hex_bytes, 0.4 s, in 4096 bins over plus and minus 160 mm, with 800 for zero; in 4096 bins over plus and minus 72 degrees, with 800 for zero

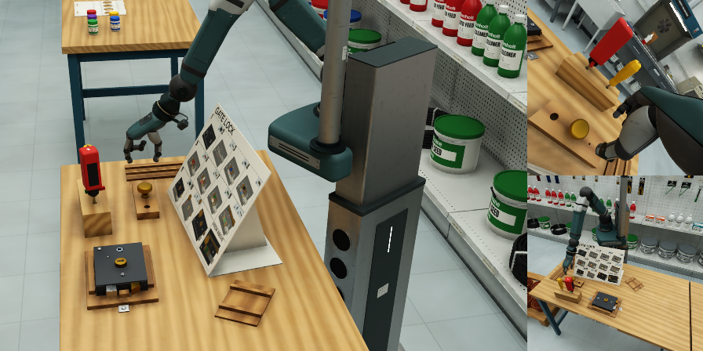R -299 950 1792, -2 99 10, -98 0 -18, 35, tips 15 12 124, 15 81 126, 6 43 74. Base. Camera 1080, 2 48 87, 100 -3 0

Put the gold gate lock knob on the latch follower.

8637F788F7FE7FF7ECA1B800800800800800800800800800800800800
